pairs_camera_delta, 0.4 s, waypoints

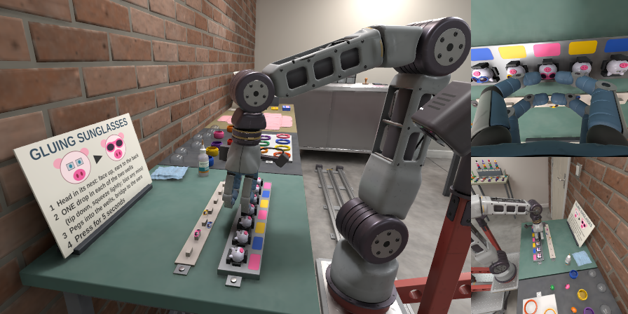R 9 108 619, -8 94 34, -22 32 -92, 18, tips 18 -19 131, 18 16 131, -18 9 129, -18 -9 129. Camera 332, 1 -95 -32

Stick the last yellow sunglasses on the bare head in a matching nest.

position x=+0 y=+0 z=+0 rotation rx=+0.0 ry=+0.0 rz=+0.1 grip=+10 thumb thumb_x=+0 thumb_y=-5 thumb_z=+0 index index_x=+0 index_y=+6 index_z=+0 middle middle_x=+0 middle_y=+11 middle_z=+2 ring ring_x=+0 ring_y=-10 ring_z=+2
